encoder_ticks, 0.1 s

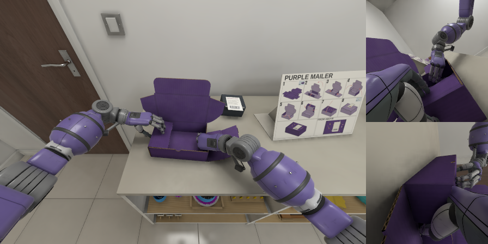R joints 42 36 -37 106 45 -41 -69, 532 -100 20, 73 -4 -68, 3 100 -3, 0, tips 16 39 124, 21 51 126, 3 50 125, -12 49 121. L joints 67 34 -39 65 114 -74 -85, 535 117 70, 3 -48 -88, -3 87 -48, 50, tips 15 -12 124, 21 -78 126, 4 -78 125, -13 -75 122. Torso joints 438. Base. Head 0 46. Camera 163 0 523, 70 0 -72, 0 -100 0
2528,2460,1630,3250,2556,1585,1268,0,16,39,124,21,51,126,3,50,125,-12,49,121,2811,2436,1601,2793,3339,1204,1085,50,15,-12,124,21,-78,126,4,-78,125,-13,-75,122,438,0,0,2048,2048,2569

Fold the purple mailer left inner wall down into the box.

2520,2464,1623,3234,2565,1618,1241,0,19,67,111,19,34,118,4,45,122,-12,47,120,2875,2436,1524,2792,3281,1199,1126,48,15,-17,124,21,-77,126,4,-78,125,-13,-74,122,437,0,0,2048,2047,2569
